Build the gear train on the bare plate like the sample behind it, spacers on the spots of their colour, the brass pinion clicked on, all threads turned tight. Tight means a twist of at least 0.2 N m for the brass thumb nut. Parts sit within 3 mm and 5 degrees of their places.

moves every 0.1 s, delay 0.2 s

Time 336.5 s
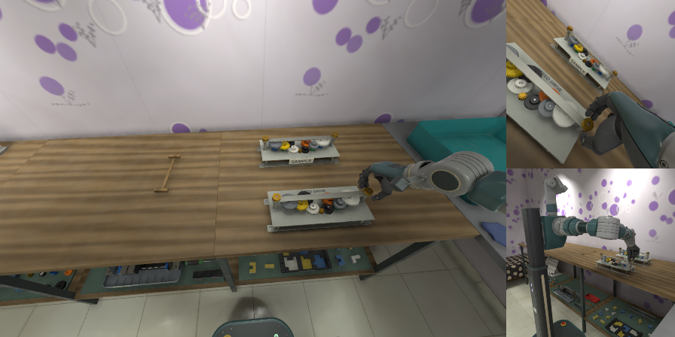C548 R593617338500600499469501595031t515524624i524570625m506570625r490540566l479539560e628550240

R499499499501457500500
R499499499501454500500
R499499500500449500500e495505539
R499498499500448500500
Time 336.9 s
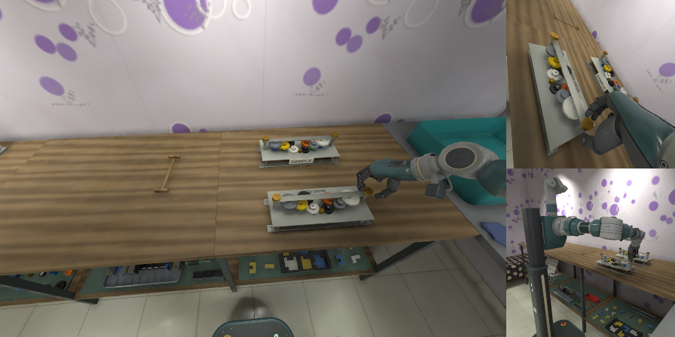C548 R593617338500600500423500564032t515524624i524570625m506571625r490541566l478539560e628552245

R498498499501463500500
R499500498500484500500
R499499498500497500500
hold
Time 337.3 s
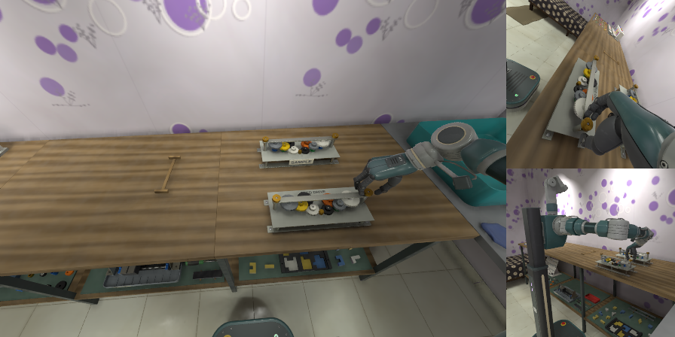C548 R593618338500600500401500512032t515523624i524571625m506571625r490541566l478539560e626555259

hold
R499500499
hold
hold
R499500499
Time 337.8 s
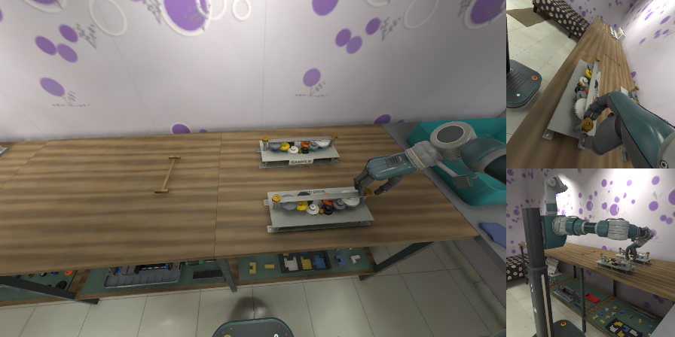C548 R593618338499600500401499511032t515523624i524571625m506571625r490541566l478539560e626555260

R498501499t500502500i500497500m500498500
Rt500507500i500491500m500492500
Rt500502500i500499500m500499500
Rt501510498i499495499m500496499r500500498l501500498
Rt502519494i499491497m499492497r500500497l501500497
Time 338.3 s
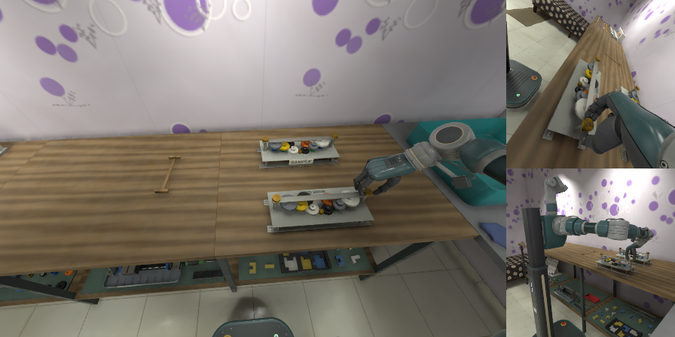C548 R593618338499600500401499511023t515528624i524565626m506566625r490541566l478539560e626555260

Rt502526491i498486496m499487495r500500497
R499499499500504500500r500500497l501500497
R499499499500523499500m500489496r500500497
R499499499500543499500r500500497l501501498
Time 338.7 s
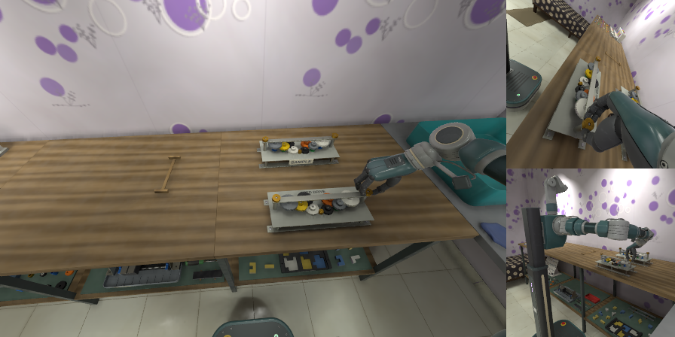C548 R593618338499600500401499512017t516532623i523563625m506564624r490540563l479539557e626555260

R499499499500551500500r500500497l500500498
R499499499500548500500l500500498
R499499500500544500500t504521493m500490496r500501497l500500498
R499499500500541500500t504516495i499492498m500492497l500501498
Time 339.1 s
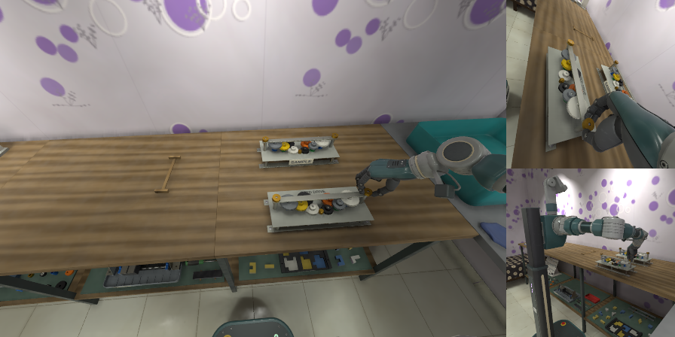C548 R593618338500600500421500562016t514532623i523563625m506565624r490540560l479539554e628552250

R499499500500539500500t505519494i499491497m500491497r500501498
R499500500500537500500t505520493i498490497m500490496r499501498l500501499
R499500500500537500500t505523491i498489496m499489495l500501499
R499499500500538500500t506523491r499501499
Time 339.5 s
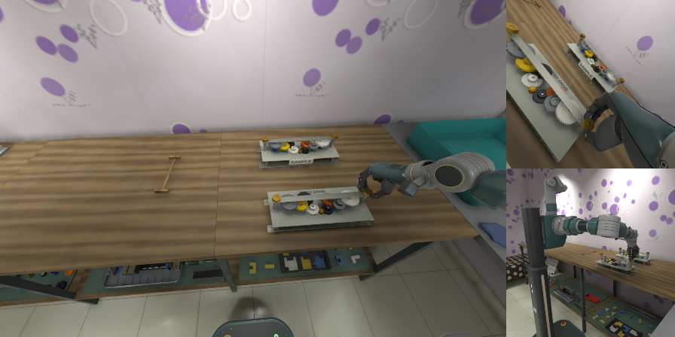C548 R593618338500600499466501594016t514532623i524563625m506564625r490541557l479540552e629550242

R499499500500538500500r500501499l500501499
R500499501501527500500t508522491m500489496
hold
Rt510523491i497490497m500490496r500501500
